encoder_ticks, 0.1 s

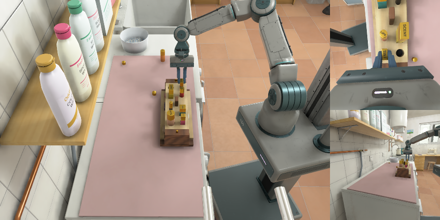R joints -80 -59 -111 101 -34 68 83, 377 -335 141, 9 41 -91, 97 -24 -1, 15. Torso joints 583. Base. Camera 692 601 1038, -16 -65 -75, -97 25 -1
1133,1376,787,3200,1658,2818,2994,15,583,0,0,2048

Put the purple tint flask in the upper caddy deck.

1133,1375,784,3202,1664,2807,3006,10,583,0,0,2048
